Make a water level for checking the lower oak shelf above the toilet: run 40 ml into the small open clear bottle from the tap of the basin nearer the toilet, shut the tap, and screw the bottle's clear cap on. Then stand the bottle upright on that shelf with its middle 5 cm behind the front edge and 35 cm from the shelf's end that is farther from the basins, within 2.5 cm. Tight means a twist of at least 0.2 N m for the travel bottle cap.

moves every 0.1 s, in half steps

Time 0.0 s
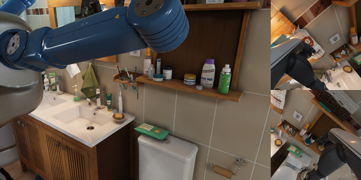C520 R495498475500600500558500581136t521485675i530648677m506649678r482650673l460647646e511499363 L434497563500600500442500418137t521516675i530352677m506351678r482350673l460353646e318465589

R496498499 L496498499
Ri499500500m500497500
Ri497500500m500473498r500485502l500497502
Ri494500500m501438479r501441491l502469509
Ri493500499m502424446r502417458l509424494
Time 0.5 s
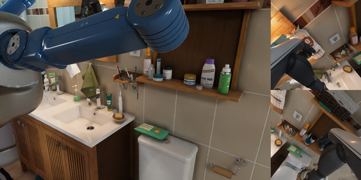C520 R495498475500600500558500581126t521485675i527648677m506615673r482624674l461637651e511499363 L434497563500600500442500418137t521516675i530352677m506351678r482350673l460353646e318465589

Rm503447440r503431425l510415454
Rm502478458r502470436l506447436
Rm501496485l501488453
Rm500499491r501500492l500502479
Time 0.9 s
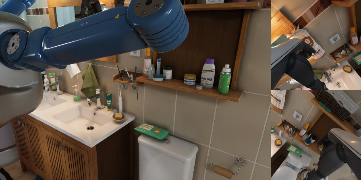C520 R495498475500600500558500581097t521484675i522643678m509562612r485557597l469554593e511499363 L434496563500600500442500418137t521516675i530352677m506351678r482350673l460353646e318465589

Rr501500497
Rm500500495l501500497
Rl501500498 Li501500500m501500500r500515502l500503502
Li503500500m502500500r500559491l502532509
